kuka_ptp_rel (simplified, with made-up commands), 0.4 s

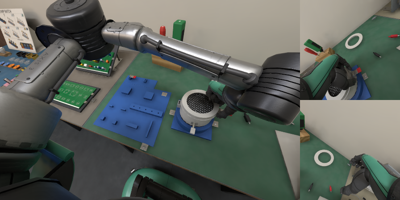R joints 133 65 -83 104 86 -90 38, 538 -276 1101, 0 0 -100, 100 0 0, 82, tips 15 -1 125, 21 95 126, 4 95 125, -12 95 122, -27 92 108. L joints 114 13 -94 118 61 -95 107, 420 -81 878, 0 -2 -100, -100 -3 0, 15, tips 15 -26 125, 15 -68 126, 6 -43 74, -10 -40 66, -22 -40 59. Torso joints 151. Base. Head 22 40. Camera 185 32 1180, 53 29 -80, 36 -93 -9

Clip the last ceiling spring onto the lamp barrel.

R: PTP_REL {A1 0.01, A2 -0.15, A3 -0.02, A4 -0.06, A5 -0.03, A6 -0.03, A7 0.07}
L: PTP_REL {A1 2.96, A2 13.67, A3 2.27, A4 6.18, A5 3.09, A6 1.45, A7 -8.53}
L: SET_little({little_x 0.9, little_y 1.2, little_z 0.0})
